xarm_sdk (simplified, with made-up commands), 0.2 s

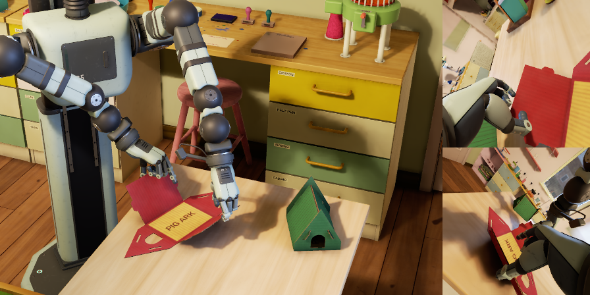R 445 58 80, 11 11 -99, 70 70 16, 48, tips 10 0 106, 13 85 105, 5 36 62, -8 34 55. L 636 138 72, -10 2 -99, -99 13 10, 22, tips 13 -15 90, 14 -63 91, 5 -37 62, -8 -34 55. Base. Camera 1829 -472 1046, -77 39 -51, 45 89 1
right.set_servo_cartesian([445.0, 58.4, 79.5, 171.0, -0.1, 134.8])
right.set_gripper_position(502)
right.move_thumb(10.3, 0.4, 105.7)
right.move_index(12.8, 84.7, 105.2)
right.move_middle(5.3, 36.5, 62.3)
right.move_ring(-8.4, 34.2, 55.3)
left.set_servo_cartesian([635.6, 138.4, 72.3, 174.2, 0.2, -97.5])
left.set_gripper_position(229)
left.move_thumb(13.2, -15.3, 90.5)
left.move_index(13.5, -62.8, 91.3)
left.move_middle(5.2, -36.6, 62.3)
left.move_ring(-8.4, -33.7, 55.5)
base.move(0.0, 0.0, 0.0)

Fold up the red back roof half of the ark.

right.set_servo_cartesian([460.4, 62.8, 89.6, 170.7, -0.5, 131.8])
right.set_gripper_position(409)
right.move_thumb(7.9, 8.8, 106.4)
right.move_index(12.8, 84.9, 105.2)
right.move_middle(5.3, 36.8, 62.1)
right.move_ring(-8.5, 34.3, 54.9)
left.set_servo_cartesian([623.1, 134.4, 81.1, 173.6, 0.1, -102.5])
left.set_gripper_position(198)
left.move_thumb(13.0, -15.6, 90.7)
left.move_index(14.5, -56.8, 89.3)
left.move_middle(5.2, -36.6, 62.4)
left.move_ring(-8.4, -33.7, 55.6)
